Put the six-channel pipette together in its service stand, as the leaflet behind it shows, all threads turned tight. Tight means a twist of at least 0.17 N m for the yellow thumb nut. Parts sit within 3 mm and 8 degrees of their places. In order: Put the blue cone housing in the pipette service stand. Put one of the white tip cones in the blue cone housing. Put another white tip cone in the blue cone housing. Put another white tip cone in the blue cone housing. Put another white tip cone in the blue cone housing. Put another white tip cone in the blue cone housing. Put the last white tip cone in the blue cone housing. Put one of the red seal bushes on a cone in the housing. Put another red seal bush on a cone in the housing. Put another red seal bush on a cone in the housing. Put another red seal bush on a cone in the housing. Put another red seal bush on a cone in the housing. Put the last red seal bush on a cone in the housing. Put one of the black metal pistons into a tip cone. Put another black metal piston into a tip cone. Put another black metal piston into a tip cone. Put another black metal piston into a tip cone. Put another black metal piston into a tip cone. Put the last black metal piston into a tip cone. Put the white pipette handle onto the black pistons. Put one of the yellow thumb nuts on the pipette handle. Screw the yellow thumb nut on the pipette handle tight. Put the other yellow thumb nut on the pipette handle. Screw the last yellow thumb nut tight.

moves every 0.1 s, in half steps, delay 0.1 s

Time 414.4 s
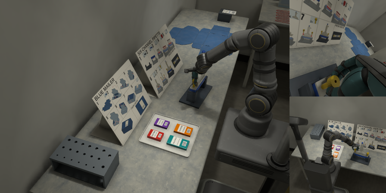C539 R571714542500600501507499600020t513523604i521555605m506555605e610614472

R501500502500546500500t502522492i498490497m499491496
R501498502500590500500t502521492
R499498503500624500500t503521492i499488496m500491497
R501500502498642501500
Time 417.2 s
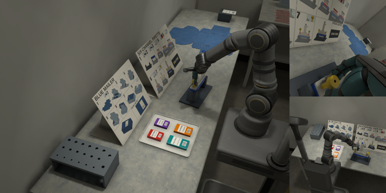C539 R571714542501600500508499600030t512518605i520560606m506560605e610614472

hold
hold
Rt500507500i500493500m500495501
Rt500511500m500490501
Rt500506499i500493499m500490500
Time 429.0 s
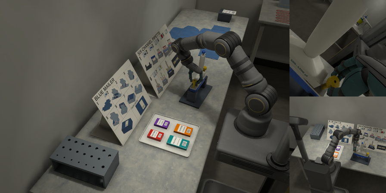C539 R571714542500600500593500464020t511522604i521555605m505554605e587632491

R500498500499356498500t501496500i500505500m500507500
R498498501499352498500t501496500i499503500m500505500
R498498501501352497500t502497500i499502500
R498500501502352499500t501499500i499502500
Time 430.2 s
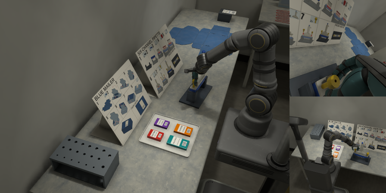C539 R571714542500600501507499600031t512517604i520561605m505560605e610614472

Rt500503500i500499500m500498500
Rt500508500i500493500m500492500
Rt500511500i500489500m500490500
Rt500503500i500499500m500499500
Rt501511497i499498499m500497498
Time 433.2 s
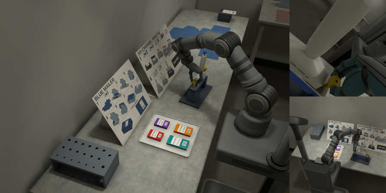C539 R571714542500600500584500446015t508527603i521553605m506555605e586635495

hold
Rt509518494i498492497m499490496
R500500500t501503499i499498499m500498499
Rt500499500i500501500m500501500
R499500498t500499500i500502500m500502500
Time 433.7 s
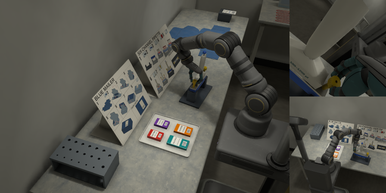C539 R571714542500600500585500447018t507524604i521554605m506556605e586635495

Rt501499500i500502500m500502500
Rt501499500i500503500m500503500
Rt503493500i500506500m500505500
Rt505493500i499505500m499503500
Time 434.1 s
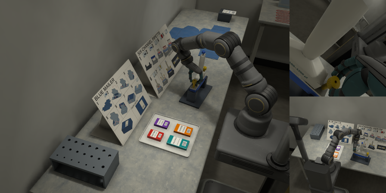C539 R571714542500600500584500446025t508521604i521558605m506559605e586635495

Rt505495501i499503501
Rt503499501
hold
hold
hold
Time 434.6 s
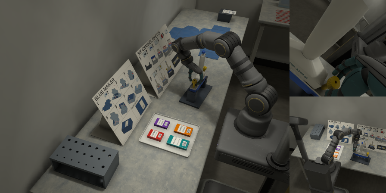C539 R571714542500600500584500446031t512517605i520561606m505561605e586635495

R503500501
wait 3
R500482500500498500500t500499500i500501500m500501500
R499464498500492500500t500496500i500505500m500505500
R497446493500478500500
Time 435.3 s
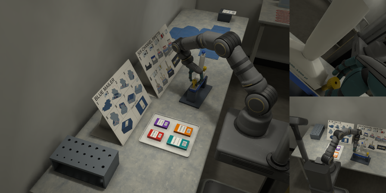C539 R571713542500600500585500447032t512517605i520561606m505561605e587634494

R494438485500466500500
R488440473498458501500
R482444462498454501500
R477456451500454500500
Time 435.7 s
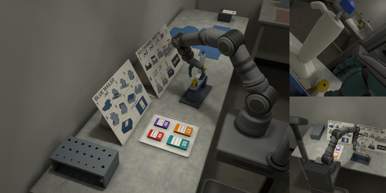C539 R570704539500600500593500463039t512514605i520566606m505566605e590628488

R475464443500454500500
R474474437499454498500
R472478436499452498500
R471482434499452498500
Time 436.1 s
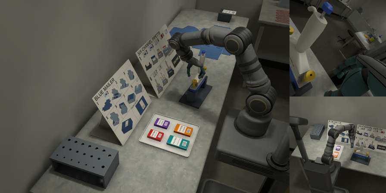C539 R566698530500600500599500489040t512514605i520566606m505566605e593622480

R472484438500456500500
R481490456500468500500
R489494476
hold
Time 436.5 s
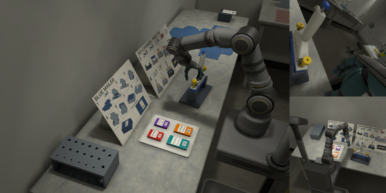C539 R562696521500600500599500511040t512514605i520566606m505566605e596619474

hold
hold
hold
hold
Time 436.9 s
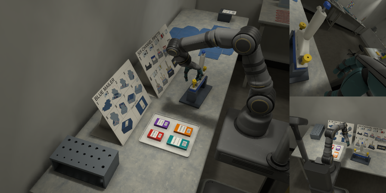C539 R562696520500600500599500513040t512514605i520566606m505566605e596619474

hold
hold
hold
hold
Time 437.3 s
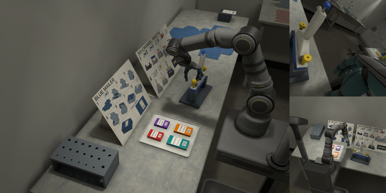C539 R562696520500600500599500513040t512514605i520566606m505566605e596619474

hold
hold
hold
hold
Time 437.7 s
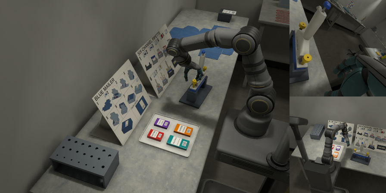C539 R562696520500600500599500513040t512514605i520566606m505566605e596619474

done
